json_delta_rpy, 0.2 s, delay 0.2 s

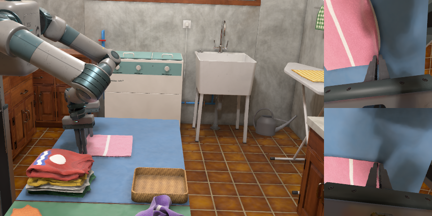R 348 -103 794, 11 0 -99, -99 2 -11, 7. L 334 113 794, 11 0 -99, -99 2 -11, 6. Base. Camera 689 -1603 1476, 0 96 -30, 100 1 3

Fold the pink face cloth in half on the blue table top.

{"left": {"position": {"x": 0.4, "y": 0.2, "z": -0.1}, "rotation": {"roll": -0.2, "pitch": -0.2, "yaw": -0.1}, "grip": 0.00}}
